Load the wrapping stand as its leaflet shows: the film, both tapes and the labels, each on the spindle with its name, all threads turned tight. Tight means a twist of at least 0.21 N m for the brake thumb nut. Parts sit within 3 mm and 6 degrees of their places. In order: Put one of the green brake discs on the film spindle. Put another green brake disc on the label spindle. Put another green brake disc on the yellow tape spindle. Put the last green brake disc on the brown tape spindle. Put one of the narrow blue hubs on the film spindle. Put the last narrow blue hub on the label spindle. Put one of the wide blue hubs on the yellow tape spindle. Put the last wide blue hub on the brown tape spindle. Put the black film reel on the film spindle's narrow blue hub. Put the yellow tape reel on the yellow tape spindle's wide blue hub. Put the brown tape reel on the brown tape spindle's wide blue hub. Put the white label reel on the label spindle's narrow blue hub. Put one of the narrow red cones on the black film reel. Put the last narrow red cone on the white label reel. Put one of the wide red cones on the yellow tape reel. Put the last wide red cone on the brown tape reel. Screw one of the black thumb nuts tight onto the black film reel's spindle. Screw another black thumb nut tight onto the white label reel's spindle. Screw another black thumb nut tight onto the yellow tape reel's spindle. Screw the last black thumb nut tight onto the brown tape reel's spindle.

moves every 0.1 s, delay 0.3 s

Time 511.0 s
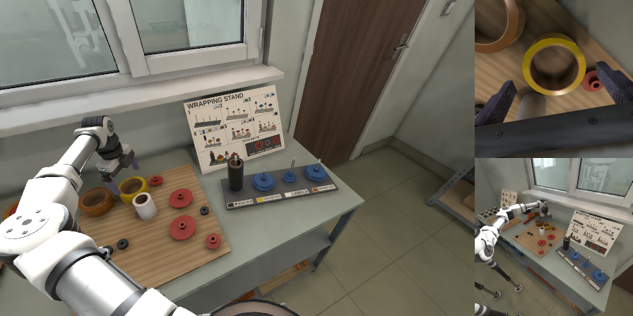C542 R400645377500600500520500598109e424579290

R500525501500500501500
R500523500
R500514500
hold
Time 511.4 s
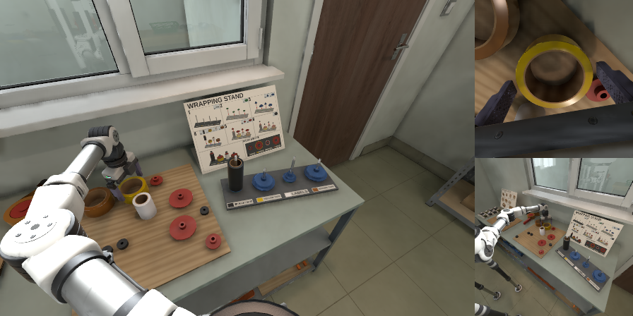C542 R401656376500600500520500598109e425584290

R500500500
R500500500500500500494
hold
hold
hold
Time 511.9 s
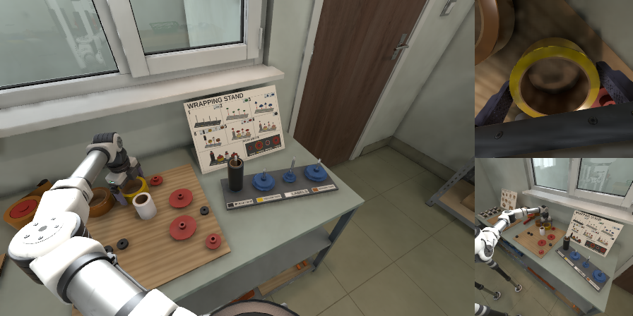C542 R401659376499600500520500598109e425585290

R500500500500500500494
hold
R500500500500500500494
hold
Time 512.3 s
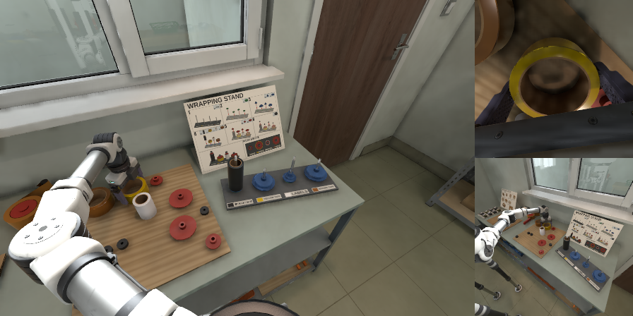C542 R401659376499600500520500598099e425585290

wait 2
R501488501500501500500
R504476502500502500500
R513465506500505500500
R523462510500508500500
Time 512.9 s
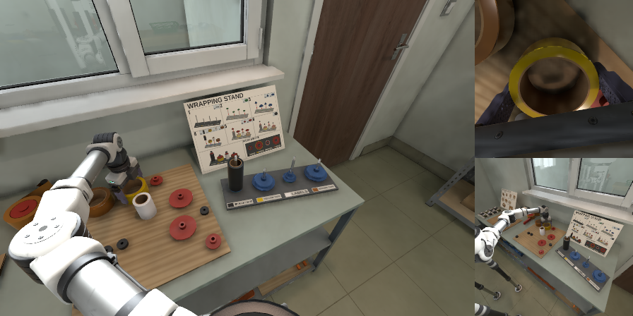C542 R401658376499600500520500598099e425585290

R532459513500511500500
R536458514500512500500
R540459513499512499500
R542460512499512499500
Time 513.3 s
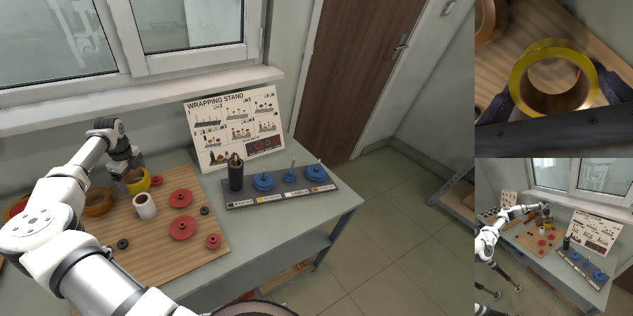C542 R409643380499600500530500595099e425577291

R544463511500513500500
R546465510500513500500
R548468509500512500500
R550470508500512500500
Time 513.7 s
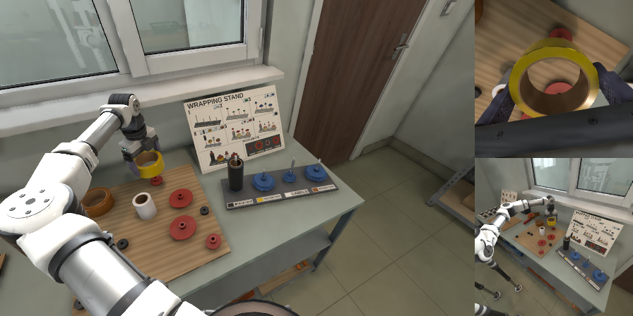C542 R425628385500600500546501589099e428569295

R551472507500512500500
R552474507500513500500
R554477506500512499500
R555480505500512499500
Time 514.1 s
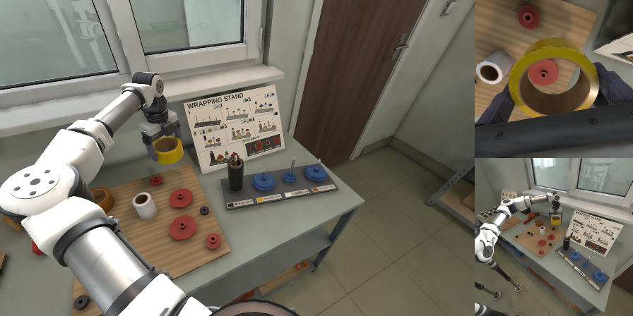C542 R445615389499600500560501580099e432562299

R555482505500512500500
R556485504500513500500
R557489503500512500500
R558493502500512500500
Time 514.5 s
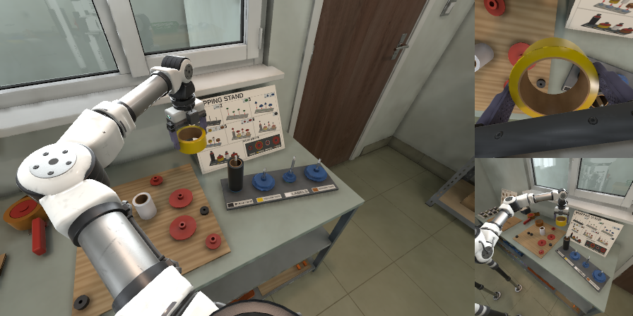C542 R466607391500600500573500569099e438558306

R558497501500512500500
R558501501500513499500
R557508500500512499500
R556515498500512500500
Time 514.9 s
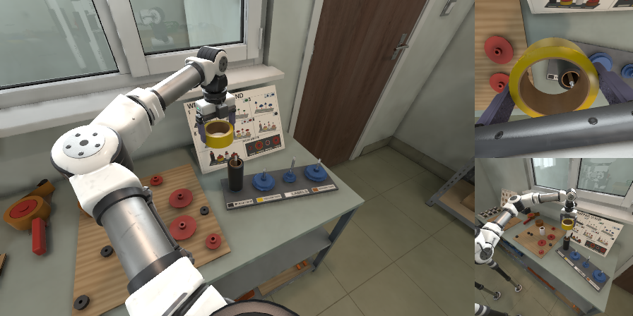C542 R489604392499600500583501555099e447556313

R552524496500512500500
R547531496500512500500
R538540495500512500500
R530544494500512500500
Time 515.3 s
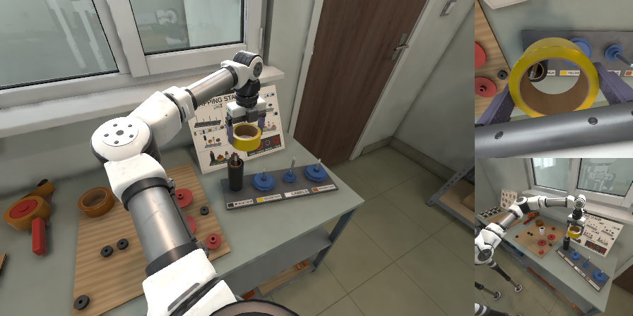C542 R512609392499600500592501540099e456558321

R519541495500510499500
R510531496500507499500
R504517497500504500500
R502506499
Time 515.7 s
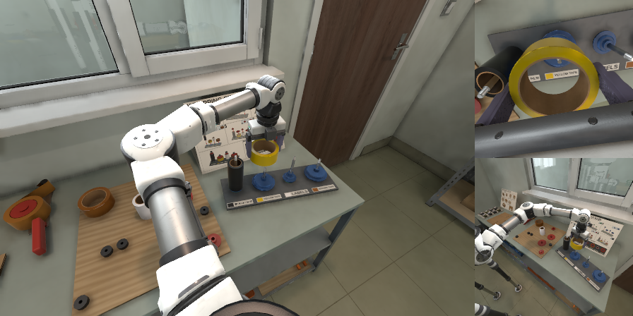C542 R524626390499600500597501525099e461567326

hold
hold
hold
R499507501
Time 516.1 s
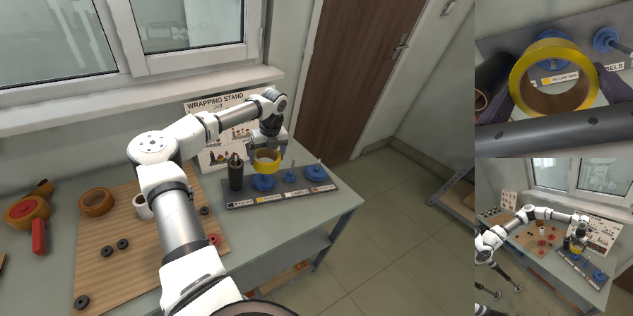C542 R525631389500600500598501522099e461569326

R499515501
R499526501
R500531501
R500535500
R500534500
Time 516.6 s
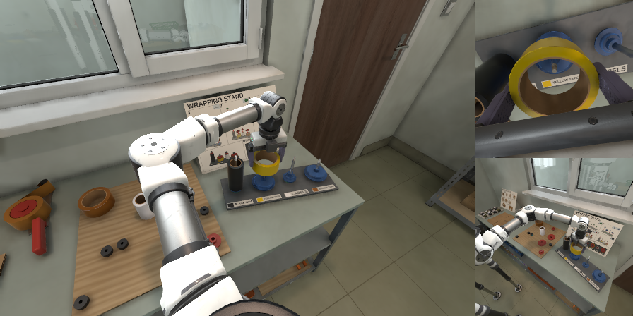C542 R525636389499600500598501522099e461572326

R500528500
R500520500
R500514500
R500513500500500500511
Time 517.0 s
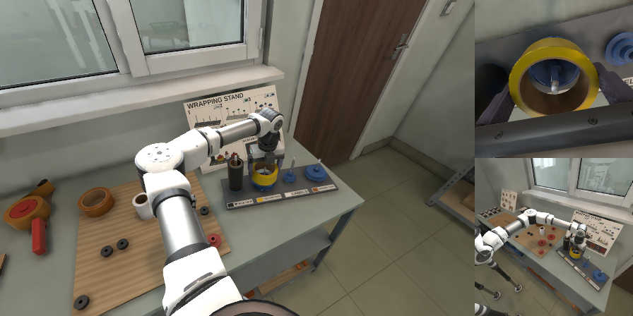C542 R525650389500600499598501521099e461578327

R500508500
R500503500
hold
hold
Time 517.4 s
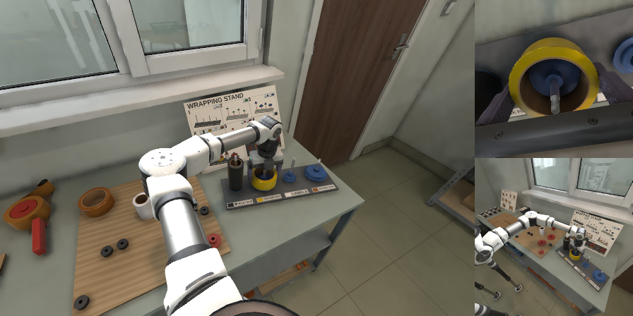C542 R525654389500600499598501521099e462581327

hold
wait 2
R500486500
R500472500
R500460500
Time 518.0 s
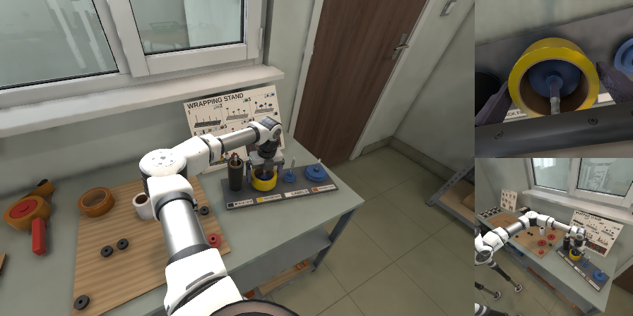C542 R525655389500600499598501521110e462581327

R500459499
R503460495501499500500
R505464489501498500500
R502465481501497500500
